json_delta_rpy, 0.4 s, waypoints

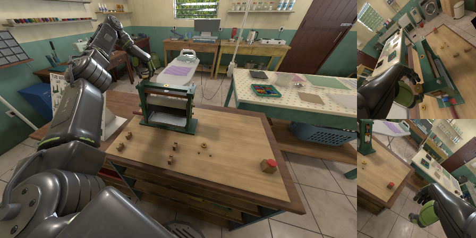R 352 -329 343, 0 0 -100, 97 26 0, 34, tips 15 22 125, 21 72 125, 4 71 125, -12 72 121, -27 74 109. L 525 491 281, -1 0 -100, -46 89 1, 30, tips 15 -25 124, 24 -69 125, 7 -70 125, -10 -41 60, -22 -40 55. Base. Head 30 42. Camera 95 41 526, 64 38 -67, 50 -86 0

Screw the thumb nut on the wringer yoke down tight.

{"right": {"position": {"x": -0.9, "y": 1.7, "z": 0.7}, "rotation": {"roll": -0.1, "pitch": 0.0, "yaw": 0.0}, "grip": 0.35, "thumb": {"thumb_x": 0.1, "thumb_y": 0.0, "thumb_z": 0.0}, "middle": {"middle_x": 0.0, "middle_y": 0.1, "middle_z": 0.0}, "little": {"little_x": -0.1, "little_y": 0.1, "little_z": 0.0}}, "left": {"position": {"x": -2.1, "y": 1.2, "z": 0.4}, "rotation": {"roll": -0.1, "pitch": -0.3, "yaw": 15.6}, "thumb": {"thumb_x": -0.6, "thumb_y": 0.7, "thumb_z": 0.0}, "index": {"index_x": 0.0, "index_y": -0.2, "index_z": 0.0}, "middle": {"middle_x": 0.0, "middle_y": 0.1, "middle_z": -0.2}, "ring": {"ring_x": 0.0, "ring_y": 0.8, "ring_z": 4.1}, "little": {"little_x": 0.0, "little_y": 0.0, "little_z": 2.0}}, "base": {"forward": 0.0, "left": 0.1, "turn_left": 0.0}, "head": {"pan": 0.1, "tilt": 0.0}}
